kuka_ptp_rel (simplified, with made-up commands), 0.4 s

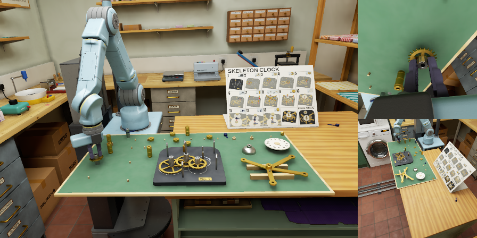R joints 95 26 -2 122 -8 37 -50, 15 -412 53, 0 1 -100, -84 -54 0, 17. Torso joints 521. Base. Camera 363 -1150 482, -6 92 -38, 100 4 -5

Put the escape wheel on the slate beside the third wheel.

PTP_REL {A1 -0.08, A2 -1.34, A3 -0.13, A4 -0.41, A5 -0.60, A6 2.01, A7 -0.53}
GRIP(0.0)
